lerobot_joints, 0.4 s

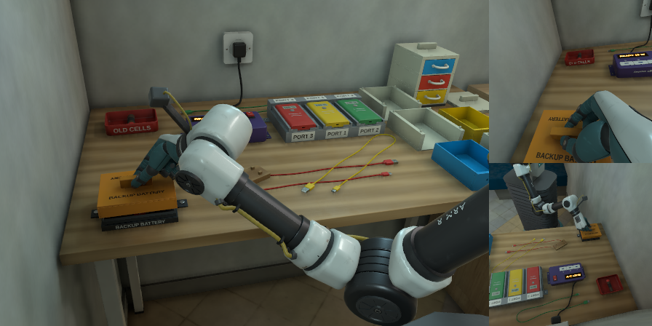R joints 26 14 106 -8 -76 85, 608 -344 68, 65 29 -71, 36 -93 -5, 1, tips 15 36 124, 17 59 125, 7 45 63, -10 43 56, -22 42 51. Torso joints 241. Base. Camera 254 203 467, 24 -83 -50, -96 -29 2
{"j1.pos": 26.5, "j2.pos": 13.6, "j3.pos": 106.3, "j4.pos": -7.9, "j5.pos": -76.0, "j6.pos": 85.4, "grip.pos": 1, "thumb_x.pos": 14.8, "thumb_y.pos": 36.3, "thumb_z.pos": 123.7, "index_x.pos": 16.8, "index_y.pos": 58.8, "index_z.pos": 125.2, "middle_x.pos": 6.6, "middle_y.pos": 44.9, "middle_z.pos": 62.5, "ring_x.pos": -10.0, "ring_y.pos": 42.9, "ring_z.pos": 55.9, "little_x.pos": -21.9, "little_y.pos": 42.0, "little_z.pos": 50.7, "t1.pos": 241.4, "forward.pos": 0.0, "left.pos": 0.0, "turn_left.pos": 0.0}

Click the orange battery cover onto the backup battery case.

{"j1.pos": 24.7, "j2.pos": 13.3, "j3.pos": 104.7, "j4.pos": -8.6, "j5.pos": -72.8, "j6.pos": 86.2, "grip.pos": 0, "thumb_x.pos": 19.1, "thumb_y.pos": 62.4, "thumb_z.pos": 112.5, "index_x.pos": 20.5, "index_y.pos": 32.8, "index_z.pos": 113.1, "middle_x.pos": 6.5, "middle_y.pos": 45.1, "middle_z.pos": 63.3, "ring_x.pos": -10.1, "ring_y.pos": 43.1, "ring_z.pos": 55.8, "little_x.pos": -21.5, "little_y.pos": 42.0, "little_z.pos": 50.6, "t1.pos": 241.4, "forward.pos": 0.0, "left.pos": 0.1, "turn_left.pos": 0.0}
